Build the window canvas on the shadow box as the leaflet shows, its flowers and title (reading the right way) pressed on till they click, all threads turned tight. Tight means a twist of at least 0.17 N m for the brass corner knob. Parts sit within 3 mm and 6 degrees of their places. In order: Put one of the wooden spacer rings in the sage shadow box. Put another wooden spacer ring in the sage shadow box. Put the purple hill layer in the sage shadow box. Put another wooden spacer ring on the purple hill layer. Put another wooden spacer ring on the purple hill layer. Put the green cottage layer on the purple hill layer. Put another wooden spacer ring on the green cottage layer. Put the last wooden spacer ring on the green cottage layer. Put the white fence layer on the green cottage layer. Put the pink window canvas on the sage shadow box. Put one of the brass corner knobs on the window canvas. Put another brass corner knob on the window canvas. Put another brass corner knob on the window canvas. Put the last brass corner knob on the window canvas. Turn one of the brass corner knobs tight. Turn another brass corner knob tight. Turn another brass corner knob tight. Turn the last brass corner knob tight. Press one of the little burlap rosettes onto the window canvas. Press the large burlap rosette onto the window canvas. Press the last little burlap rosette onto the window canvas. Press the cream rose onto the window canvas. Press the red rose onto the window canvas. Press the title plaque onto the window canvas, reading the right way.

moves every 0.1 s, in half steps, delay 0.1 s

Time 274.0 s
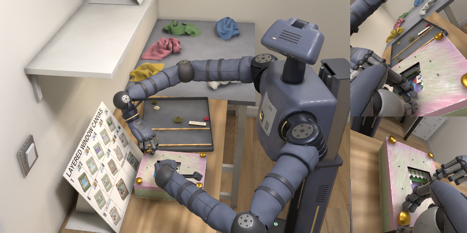C536 R470770566500600499581499441032t515523625i523570626m507570625r490540566l479539559e507717626 L493770521498596527503527404002t515461624i523443626m506444626r490460567l478461560e546727429

R496504500502482500500
hold
hold
hold
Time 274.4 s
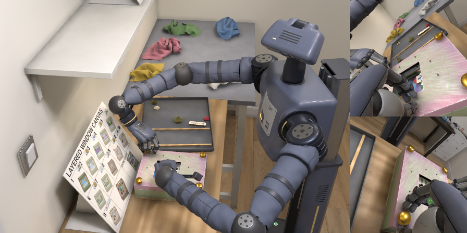C536 R469770566500600499592500460032t515523625i523570626m507570625r490540566l479539559e505716620 L493770521498596527502527404003t515461624i523443626m506444626r490460567l478461560e546727429

hold
hold
R496504498
hold
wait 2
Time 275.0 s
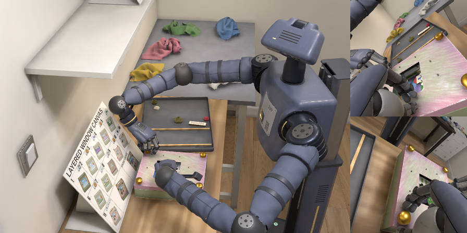C536 R469770565500600500592500460032t515523625i523570626m507570625r490540566l479539559e505716619 L493770521498596527503527404003t515461624i523443626m506444626r490460567l478461560e546727429

Rt500506500i500494500m500495500
hold
Rt500506500i500494500m500495500
Rt500505500i500496500m500495500
R498504500500502500500t500504499i500498500m500499500
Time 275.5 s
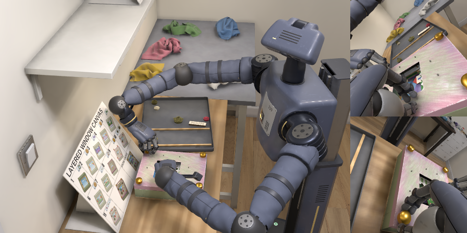C536 R469770565500600500592500460022t515528625i524564626m507565625r490540566l479539559e505716619 L493770521498596527503527404003t515461624i523443626m506444626r490460567l478461560e546727429

Rt501508498i500496499m500498499r500500497l500500498
R496504500500504500500t501508497
R496502498500510500500t501510497i499494498m500496498r500500497l501500497
R496502498500540498500m500496499r500500497
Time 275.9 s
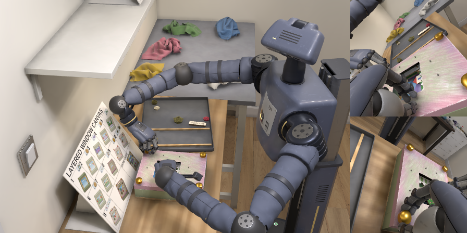C536 R469771566499600500591500458019t515530624i524563626m507564625r490540563l479540558e505716620 L493770521498596527503527404003t515461624i523443626m506444626r490460567l478461560e546727429

R496502500500570498500l501500498 Lt499522504
R498502500500588500500r500500497l500500498e530504586
R496502500500596500500r500500497l500500498
R496502500498596500500t502511498m499496499l500500498
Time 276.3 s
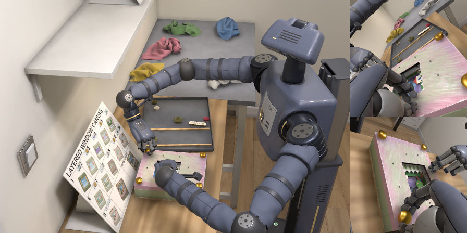C536 R469771566500600501558501418018t514530624i524563625m507563625r491540560l479540555e509717632 L493770521498596527502527404003t515462624i523443626m506444626r490460567l478461560e546727429

R496502498498594500500t503512497i499494498r499501497l500501498
R496502498498590500500t503513497i499493498m500495498l500501498e535482565
R496502498498584500500
R496502498498576500500r500501499l500501499
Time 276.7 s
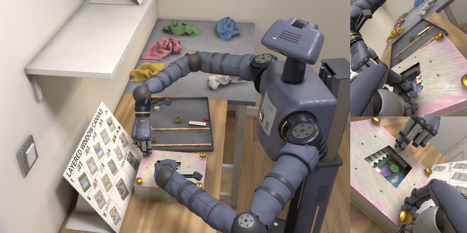C536 R469771566500600500494500400018t515530624i524563625m506563625r490541557l479541552e517716648 L493770522498596527503527404003t515462624i523443626m506444626r490460567l478461560e546727429

R496502498500570500500
R496502498500564500500
R496502498498562500500m499496499r500502499
R496502498498564498500
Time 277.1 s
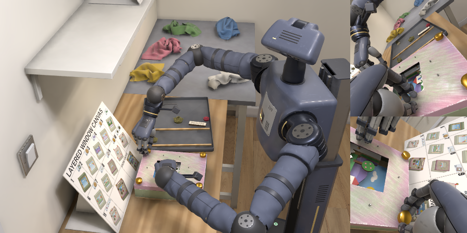C536 R469771566499600500447500415018t515530624i524562625m507562625r490542557l478541552e521712654 L493770521498596527503527404003t515461624i523443626m506444626r490460567l478461560e546727429

R496502500500568498500
R494502498500574498500 Lt499521503
R494502498500582500500
R496502498502590500500e471514458
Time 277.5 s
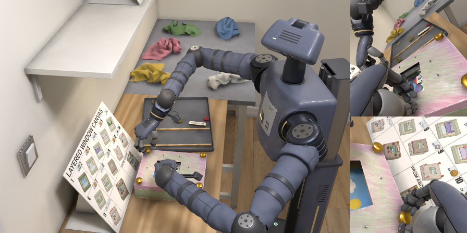C536 R470771566500600500412500452018t514530625i524562625m506563625r490543556l478542551e521714653 L493770521498596527502527404003t515461624i523443626m506444626r490460567l478461560e546727429

R494502498502596500500
R494502498502594498500
R494502500500582498500
R496502500502550500500
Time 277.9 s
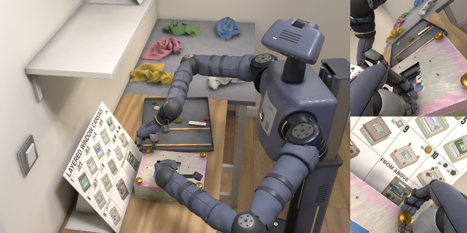C536 R470770566500600499401500517018t514530625i524562625m506563625r490543556l478542551e514718642 L493770521498596527503527404002t515461624i523443626m506444626r490460567l478461560e546726429

R496502500502520500500
hold
hold
Rt503510498i499495499m500497499
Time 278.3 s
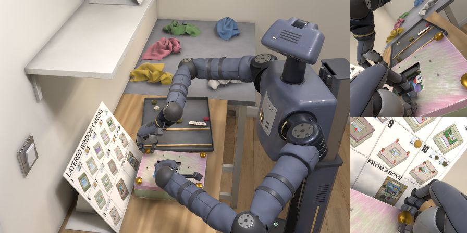C536 R470771566499600499405499531018t514530625i524562625m506563625r490543556l478542551e512720637 L493770521498596527502527404003t515461624i523443626m506444626r490460567l478461560e546726429

R494502500502498498500t501503499i500498499m500499499
R494502500502496498500t500499500i500501500m500501500
R496500500500488500500t500498500i500502500m500502500 Lt500522504
R496500500500458500500t500498500i500504500m500504500e515484537
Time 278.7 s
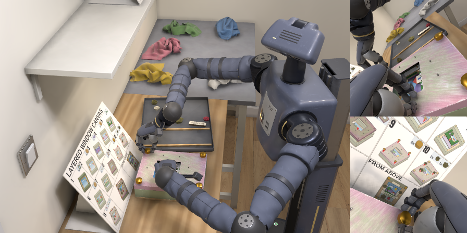C536 R469770566500600500404500529021t514527625i524563625m506563625r490543556l478542551e512719637 L493770521498596527503527404002t515461624i523443626m506444626r490460567l478461560e546726429

R496500500500426498500t500497500i500505500m500505500
R498502500500408498500t501495499i500506500m500505500r500498504l500499502
R498502500500404500500t501497499m500504500r500499503l501498506e536480561 Lt499523503
R498502500498408500500t501499500r500498507
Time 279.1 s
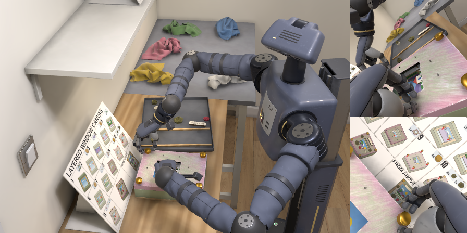C536 R469770566500600501403500476031t514523624i524569625m506569625r490542558l478541553e517716647 L493770521498596527503527404003t515461624i523443626m506444626r490460567l478461560e546726429

R496502500498416500500r500500504l500500502
R496502500498426500500r500500504l500500502
R496502500498432500500r500500502
R496502498498436500500r500500502
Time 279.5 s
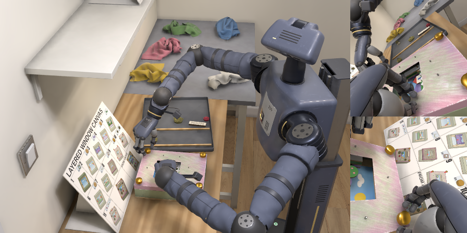C536 R469770566500600501433500426032t515523625i524570625m506571625r490541563l478540557e521712654 L493770521498596527503527404003t515462623i523443626m506444626r490460567l478461560e546727429

R496502498500438500500l500500501 Lt499522504
R496502498500438498500r500499501l500500501
R496502500500434498500r500499501
R496504500500426500500e478510468
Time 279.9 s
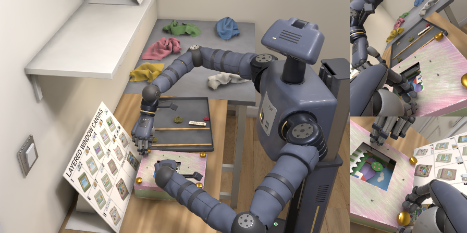C536 R469770566500600500473500404032t515523625i524570625m506571625r490541565l478539559e520713653 L493770521498596527503527404003t515461623i523443626m506444626r490460567l478461560e546727429

R498504498500418500500r500500501
R496502498500412500500
R498502498500408500500
R498504498500406500500
